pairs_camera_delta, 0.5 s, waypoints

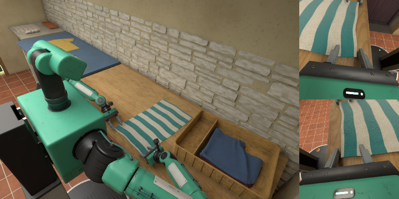R -27 312 1056, -59 4 81, 72 -44 54, 56. L -220 183 1207, 57 81 -11, -72 44 -54, 53. Base. Camera 915, 4 -78 -62

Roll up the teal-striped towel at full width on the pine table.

R: position x=+1 y=+3 z=+3 rotation rx=-0.5 ry=-0.2 rz=+0.2 grip=-10 | L: position x=-1 y=+3 z=+2 rotation rx=+0.2 ry=-0.3 rz=+0.4 grip=-6 | base forward=+0 left=+0 turn_left=+0.0
